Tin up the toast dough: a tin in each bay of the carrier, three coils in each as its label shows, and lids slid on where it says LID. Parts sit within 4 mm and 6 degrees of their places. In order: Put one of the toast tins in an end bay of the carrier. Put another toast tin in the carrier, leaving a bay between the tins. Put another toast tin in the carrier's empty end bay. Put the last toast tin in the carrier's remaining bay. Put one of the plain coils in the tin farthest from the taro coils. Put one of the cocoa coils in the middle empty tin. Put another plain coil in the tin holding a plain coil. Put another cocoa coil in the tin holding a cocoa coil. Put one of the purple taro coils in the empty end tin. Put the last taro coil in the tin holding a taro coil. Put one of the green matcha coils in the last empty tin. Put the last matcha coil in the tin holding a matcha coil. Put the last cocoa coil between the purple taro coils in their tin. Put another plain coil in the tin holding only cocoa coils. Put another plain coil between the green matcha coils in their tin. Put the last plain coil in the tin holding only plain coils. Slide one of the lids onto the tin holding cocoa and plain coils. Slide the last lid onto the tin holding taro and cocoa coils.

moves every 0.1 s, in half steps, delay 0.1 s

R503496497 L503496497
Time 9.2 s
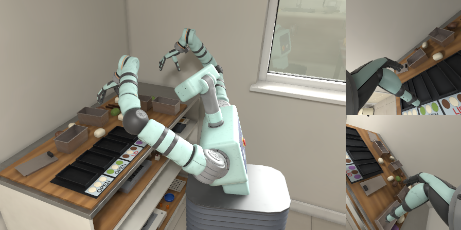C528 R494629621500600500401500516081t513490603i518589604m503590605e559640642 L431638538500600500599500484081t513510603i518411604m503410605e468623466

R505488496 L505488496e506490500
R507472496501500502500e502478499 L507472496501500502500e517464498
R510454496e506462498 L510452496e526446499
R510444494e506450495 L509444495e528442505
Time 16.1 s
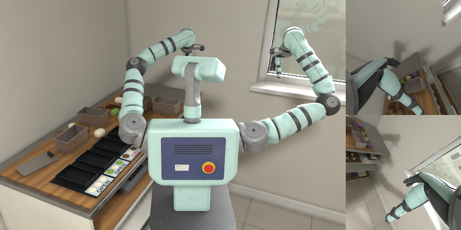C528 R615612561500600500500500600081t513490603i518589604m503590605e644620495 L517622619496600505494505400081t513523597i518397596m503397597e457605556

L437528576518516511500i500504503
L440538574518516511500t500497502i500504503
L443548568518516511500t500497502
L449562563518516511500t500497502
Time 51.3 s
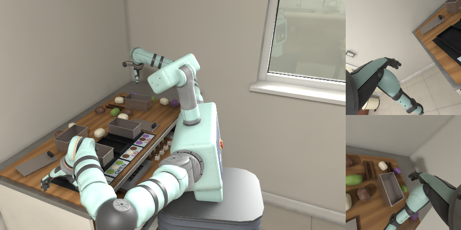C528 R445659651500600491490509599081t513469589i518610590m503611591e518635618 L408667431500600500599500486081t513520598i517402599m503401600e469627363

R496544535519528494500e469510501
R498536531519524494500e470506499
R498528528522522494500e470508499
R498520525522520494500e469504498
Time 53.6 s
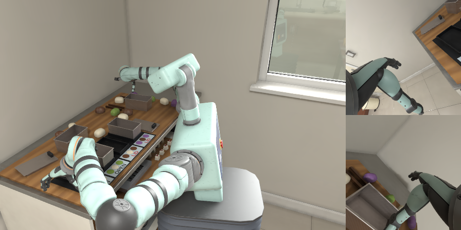C528 R443672670512594532531466589081t513469589i518610590m503611591e504636617 L408667431500600500599500486081t513520598i517402599m503401600e469627363

R500532497501502502500t500510508i500488509m500488509
R502544499t500507506i500499500m500499500
R502550499t500504502i500498500m500500499
R502554499t500498499i500496503m500496503
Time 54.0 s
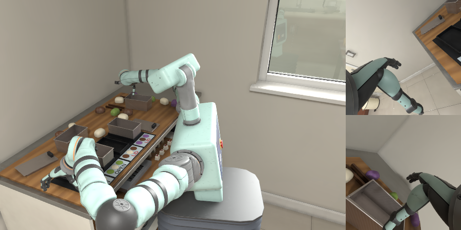C528 R443679670511594532532466588081t512476595i518602596m503603597e503638617 L408667431500600500599500486081t513520598i517402599m503401600e469627363

R502556499t500499499i500498502m500496503
R503550497t500501501i500498503m500496504
R503542497t500503502i500497502m500497502
R502534499t500503502
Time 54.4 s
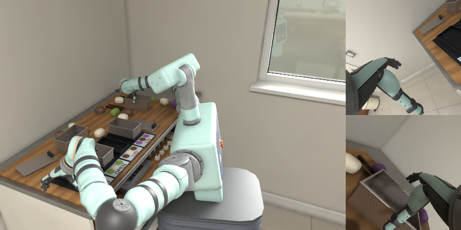C528 R442692670511594532532466588081t513476595i518602596m503602598e502642617 L408667431500600500599500486081t513520598i517402599m503401600e469627363

R502524499t500503502i500498501m501500500
R503510497t500501500i500497501m500499500
Rt500499500i500500501m500499501
R502496499t501500500m499500500
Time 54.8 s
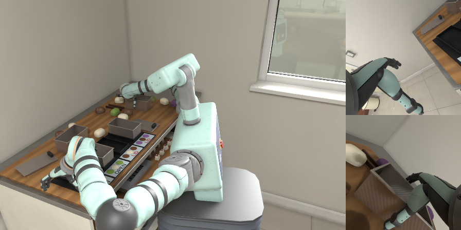C528 R442698670511594532532466588081t513480598i518598598m504600599e501645617 L408667431500600500599500486081t513520598i517402599m503401600e469627363

Rt500504502i500497501m500499501
Rt500502502i500495503m500498502
Rt500504502i500493504m500495503
Rt500503502i500499500m500495503
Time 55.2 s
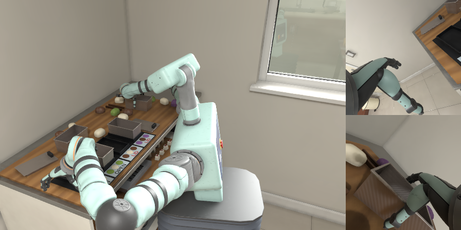C528 R442698670511594532532466588081t513481599i518597600m503599600e501645617 L408667431500600500599500486081t513520598i517402599m503401600e469627363

Ri500500499m500495503
Rt500502501m500495503
Rt500497498m500495502
Rt501500500i500499501m500499500
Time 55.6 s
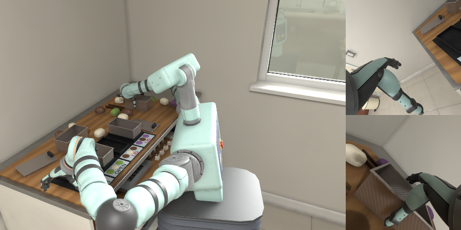C528 R442698670511594532532466588081t512484601i518597600m503593604e501645617 L408667431500600500599500486081t513520598i517402599m503401600e469627363

Rt500513504i500493503m500497500
Rt500525506i500487505m500494501
Rt500530504i500483504m500490501
Rt500519502m500490501
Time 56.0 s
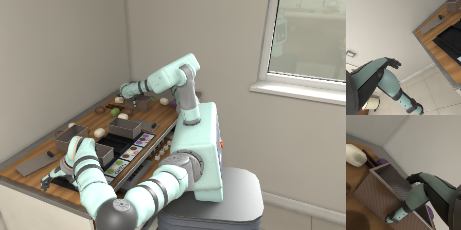C528 R442698670511594532532466588081t513492603i518595601m503591604e501645617 L408667431500600500599500486081t513520598i517402599m503401600e469627363

Rt500518502i499483504m500489501
Rt500520502i499483504
hold
hold
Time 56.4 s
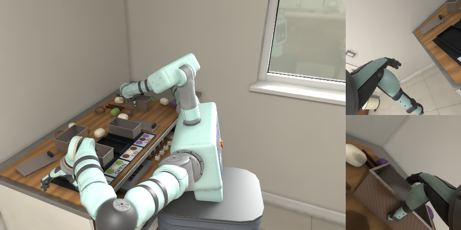C528 R442698670511594532532466588081t512493603i517593601m503589604e501645617 L408667431500600500599500486081t513520598i517402599m503401600e469627363

R502492499
R502484499
R502468499
R503454497502498499500
R505440496502494499500
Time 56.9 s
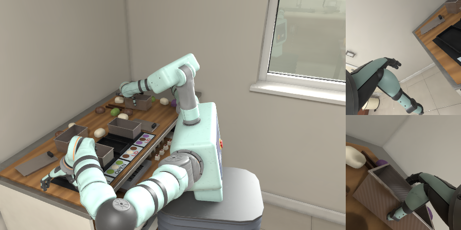C528 R442695670511594532532466588081t512493603i517592601m503588605e501643617 L408667432500600500599500486081t513520598i517402599m503401600e469627363

R503430495500490500500
R499418487500482500500
R496416474500476500500 L502498499
R492430454500470500500
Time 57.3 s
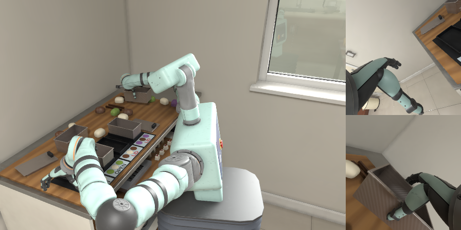C528 R442681669509594533524466591081t512493603i517592601m503588605e506637617 L408667431500600500599500486081t513520598i517402599m503401600e469627363

R486450438499464498500
R484468429497462500500
R481480424497464500500
R481490421499464498500
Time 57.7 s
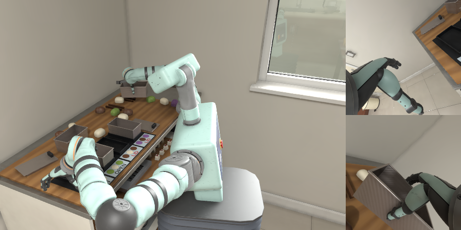C528 R439670657500594534500466594081t512493604i517592601m503588605e514630617 L408667431500600500599500486081t513520598i517402599m503401600e468627363

R482496418497462500500
R482498418497462500500
R482498418499462498500
R480498416497462500500
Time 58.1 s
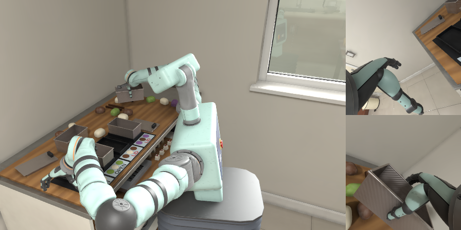C528 R434669639492594532473467590081t512493604i517592601m503588604e518627616 L408667432500600500599500486081t513520598i517402599m503401600e468627363

R479498418497462500500
R480498419499462498500
R480498419499464498500t500519502i500484504
R479498418497462500500
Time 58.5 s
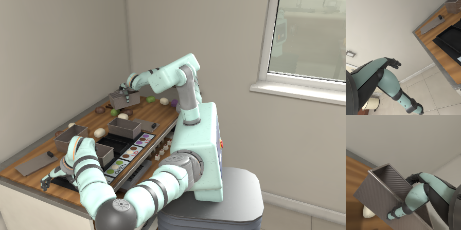C528 R429669621484595528448468579081t512493604i517592601m503588604e519626616 L408667431500600500599500486081t513520598i517402599m503401600e468627363

R479498418497462500500
R482496418499462498500
R480498419499462498500
R479498418497462500500e474508501
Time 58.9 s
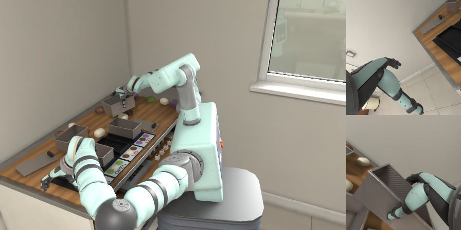C528 R424669603478595522427469561081t512493604i518592601m503588605e517627616 L408667431500600500599500486081t513520598i517402599m503401600e468627363

R479498418497462500500e472508501
R480496419499462498500e465512499
R480496419499462498500e462514499
R479496418499462498500
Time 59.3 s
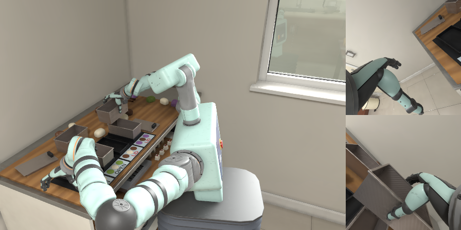C528 R419669585474595515413470538081t512493604i518592601m503588605e511629616 L408667431500600500599500486081t513520598i517402599m503401600e468627363

R479498421499462498500
R479496421499462498500
R480496419499462498500
R480498419500462500500
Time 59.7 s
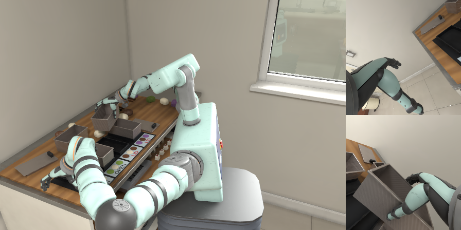C528 R414669567472596507405471511081t512493604i518592601m503588605e501633616 L408667431500600500599500486081t513520598i517402599m503401600e468627363

R480496419500462500500
R479496421499462498500
R479496421499464498500t500518502m500490502
R479496421500464500500
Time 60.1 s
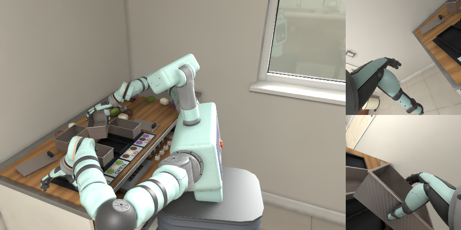C528 R409669549472596499405473483081t512493604i518592601m503588605e489638613 L408667431500600500599500486081t513520598i517402599m503401600e468627363

R480496422500462500500
R481498421500462500500e444518469
R481496421498462501500e444514464
R479496421500462500500
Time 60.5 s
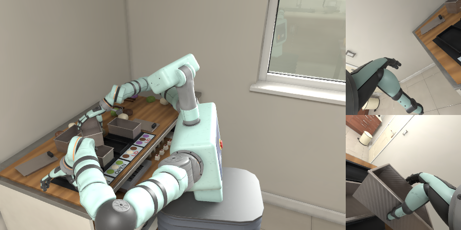C528 R404670532475596492414473457081t512493604i518592601m503588605e477642606 L408667431500600500599500486081t513520598i517402599m503401600e468627363

R479498421500464500500
R480500422500464500500
R480504425500464500500
R481514429500462500500
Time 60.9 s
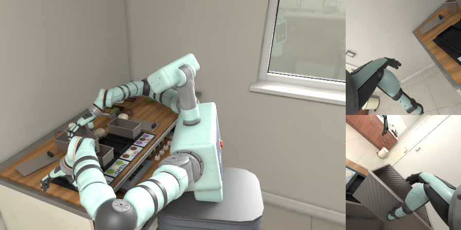C528 R399670514478597485429474434081t512493604i518592601m503588605e464645597 L408667431500600500599500486081t513520598i517402599m503401600e468627363

R483526435500462500500
R487544445500466500500
R490558458500470500500
R495556476498476501500
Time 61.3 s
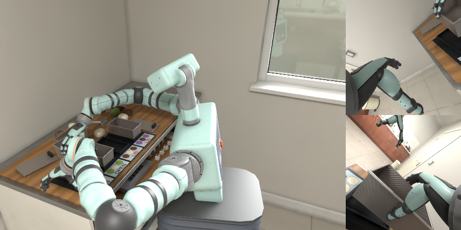C528 R394677499484597481450475417081t512493604i518592601m503588605e455652585 L408667431500600500599500486081t513520598i517402599m503401600e469627363

R499546490498486501500
R504524499500494500500
hold
hold
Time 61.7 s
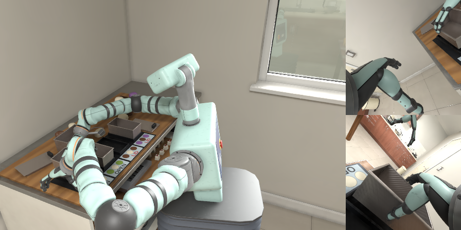C528 R393687495487597478461475411081t512493604i518592601m503588605e453660581 L408667431500600500599500486081t513520598i517402599m503401600e469627363

hold
R501496502t500517502i499483504
hold
R503500503
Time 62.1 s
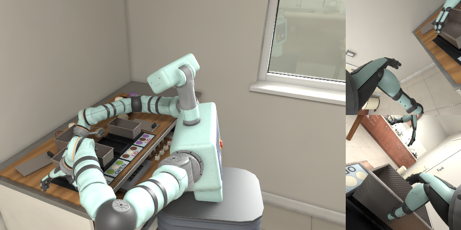C528 R393687495487597478461475411081t512493604i518592601m503588605e453660581 L408667431500600500599500486081t513520598i517402599m503401600e469627363

R501510504499496498500
R503514503497496497500
R504512499
R505508496497500500500
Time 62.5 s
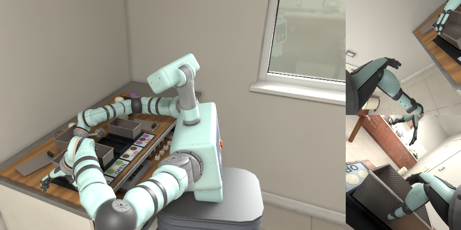C528 R393690495488597477462474411081t512493604i517592602m503588605e454662581 L408667431500600500599500486081t513520598i517402599m503401600e469627363

R506504495496500501500
R506502498496500501500
R504502502494500500500
R503504503493500498500
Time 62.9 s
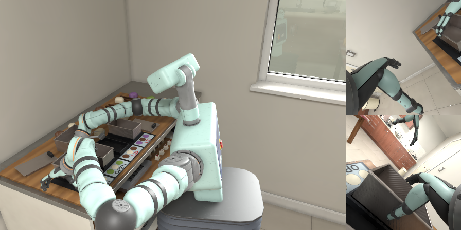C528 R394692494488596474463472412081t512493604i517592602m503588605e454664581 L408667431500600500599500486081t513520598i517402599m503401600e469627363

R504506505494500500500
R502510506493500501500
R501514507493500501500
R501510507
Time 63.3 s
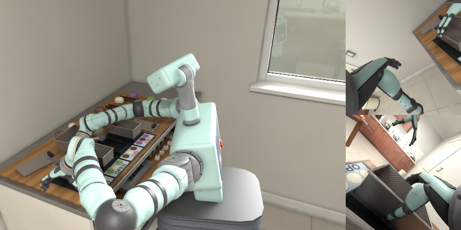C528 R394695495489594469463467413081t512493604i517592602m503588605e456668582 L408667431500600500599500486081t513520598i517402599m503401600e469627363

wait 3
Rt499512502i500487504m501493501
Rt500504501i500496501m500497500
Rt500499500i500500499m500501500
R503492500500500500500t500499500i500501499m500501500
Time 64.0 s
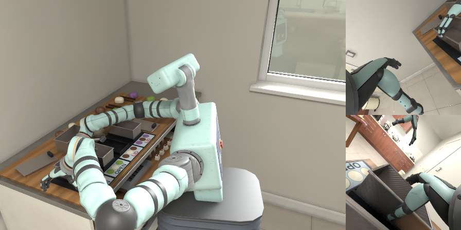C528 R394696496489594468463466414081t512492603i518592602m503588605e457670582 L408667431500600500599500486081t513520598i517402599m503401600e469627363

R503478500t500499500i500502499m500502500
R501460502t500499500i500502499m500502499
R501444502t500496499i500506497m500505497
R503436500t500488494i500510494m500508495
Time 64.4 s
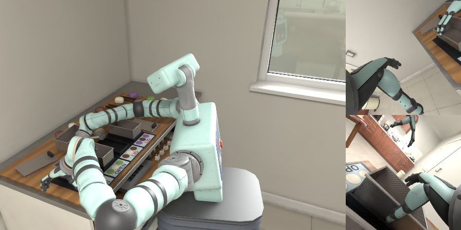C528 R394692496489594468463466414081t512489603i518595600m503591605e456667582 L408667431500600500599500486081t513520598i517402599m503401600e469627363

R504448502500502500500t499489493
R501466504500506500500t499494496i500504497
R496482514500510500500t500499499i500500501
R494490524500516500500t501502501i500497503
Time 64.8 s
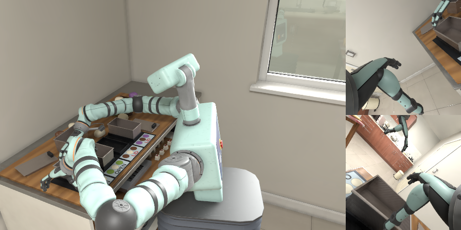C528 R394681496488594469461466414081t512478597i518604595m503599600e455661583 L408667431500600500599500486081t513520598i517402599m503401600e469627363

R492494536498524501500i500496503
R488494547498530501500i500495503
R485494553500534500500
R483496554500536500500
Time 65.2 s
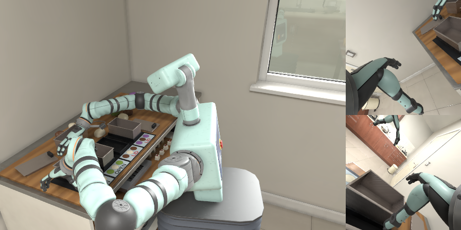C528 R391680504482594471447466423081t513480598i518600598m503599600e458659589 L408667431500600500599500486081t513520598i517402599m503401600e469627363

R483496554500536500500
R483496554500538500500
R483496554501538502500
R482496553501536502500
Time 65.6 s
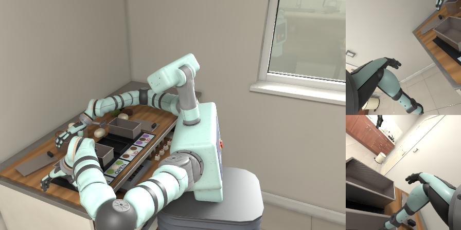C528 R386680516475594477427466441081t512480598i518598599m503599600e463656595 L408667431500600500599500486081t513520598i517402599m503401600e469627363

R482496553500536500500
R483498554502536499500
R483498554503538500500
R482496553501538502500e503494503
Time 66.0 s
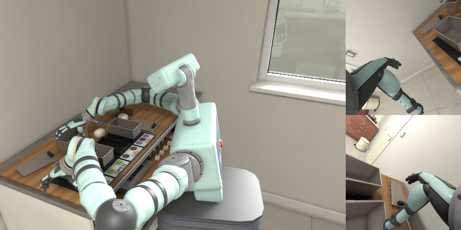C528 R382680528470594485413466463081t512480598i518598599m503599600e465655597 L408667431500600500599500486081t513520598i517402599m503401600e469627363

R482496553501536502500
R483496554501536502500
R482498553500538500500
R482498553502538499500
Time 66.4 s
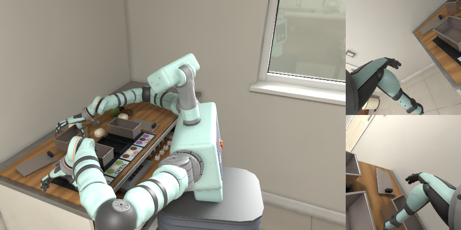C528 R377680540466594494407466489081t512480598i518598599m503599600e466654598 L408667431500600500599500486081t513520598i517402599m503401600e469627363

R482498553503536500500
R482496553501536502500
R482496550500536500500
R484496546502532499500
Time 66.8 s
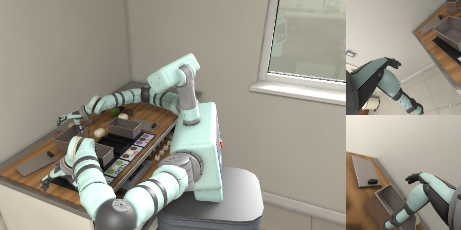C528 R373680552466594504407466515081t512480598i518598599m503599600e465654597 L408667431500600500599500486081t513520598i517402599m503401600e469627363

R487498537503526500500
R492498528501518502500
R499496514501510502500
R501496504
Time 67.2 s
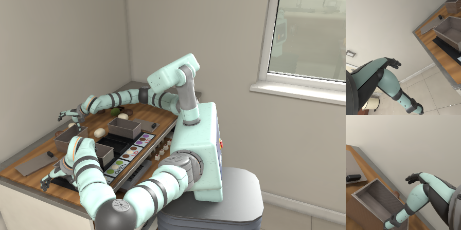C528 R369680561468594511412466533081t512480598i518598599m503599600e463655595 L408667431500600500599500486081t513520598i517402599m503401600e469627363

hold
hold
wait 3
R504498502
hold
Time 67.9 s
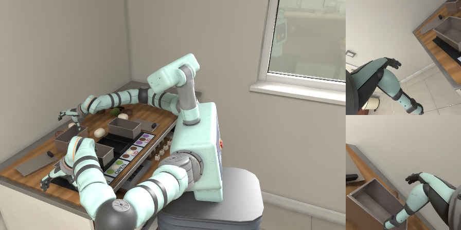C528 R369680561468594512413466534081t512480598i518598599m503599600e463655595 L408667431500600500599500486081t513520598i517402599m503401600e469627363

hold
hold
R500522500
R502548499
R502560499e500524497
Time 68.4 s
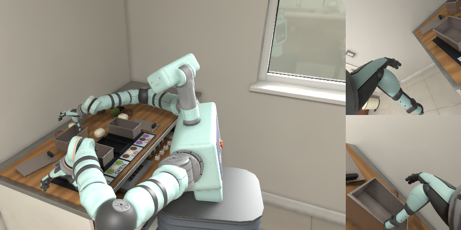C528 R369682562468594512413466534081t512480598i518598599m503599600e463656595 L408667431500600500599500486081t513520598i517402599m503401600e469627363

R503560500
R503550500
R504536499
R503516500
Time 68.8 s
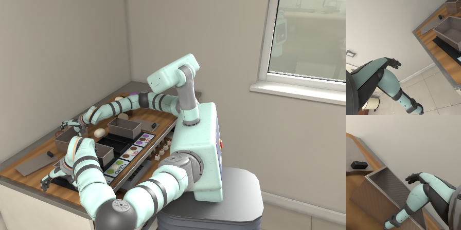C528 R369696561468594512412466534081t512480598i518598599m503599600e463661594 L408667431500600500599500486081t513520598i517402599m503401600e469627363

R503502500
Rt501500500
hold
Rt500501501i500498502m500497502
Rt500504502i500495503m500494503
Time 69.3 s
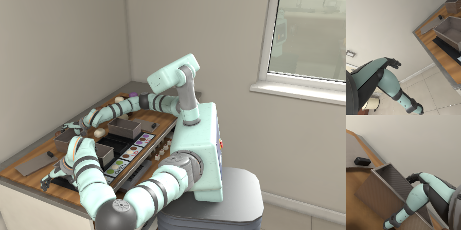C528 R369698561468594512413466534081t513480598i518598599m503599600e464663594 L408667431500600500599500486081t513520598i517402599m503401600e469627363

Ri500494503
Rt500502501i500498501m500495503
Rt500498499m500495503
Rt500497498m500495502
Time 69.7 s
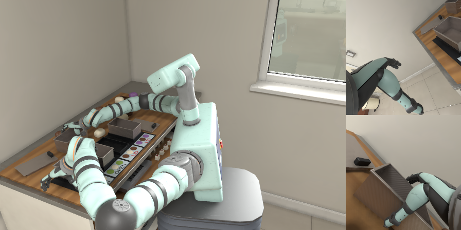C528 R369698561468594512413466534081t513483600i518596601m503593603e464663594 L408667431500600500599500486081t513520598i517402599m503401600e469627363

Ri500499500m500494501
Rt500510503i500492503m500498500
Rt500522506i500486504m500495500
Rt500530506i500481505m500492501
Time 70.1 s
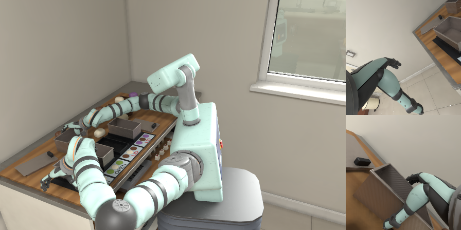C528 R369698561468594512413466534081t513482599i518595601m503590605e464663594 L408667431500600500599500486081t513520598i517402599m503401600e469627363

Rt501523504i500482504m500491501
Rt500520503i499480505m500489502
hold
hold
R503494500
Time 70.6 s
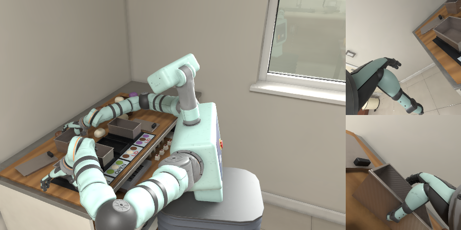C528 R369698561468594512413466534081t513492603i518592602m503587606e464662594 L408667431500600500599500486081t513520598i517402599m503401600e468627363

R503488500
R501474502
R501460502
R503446500500496500500
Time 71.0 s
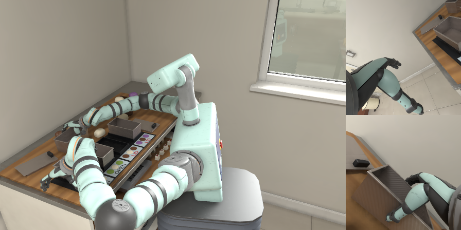C528 R369695561468594512412466534081t513490602i517590603m503586606e463662594 L408667431500600500599500486081t513520598i517402599m503401600e469627363

R504434499500492500500
R510428499500486497500
R518426500500478497500
R530436498499472498500e526462527
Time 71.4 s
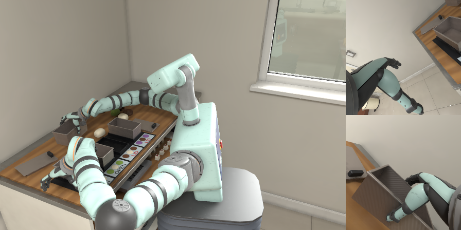C528 R370683561468594510410467529081t513491603i517590603m503586606e464655596 L408667431500600500599500486081t513520598i517402599m503401600e469627363

R537450497500468500500e532468531
R543464494502464499500e539478532
R546474495500464497500
R547480496500464497500
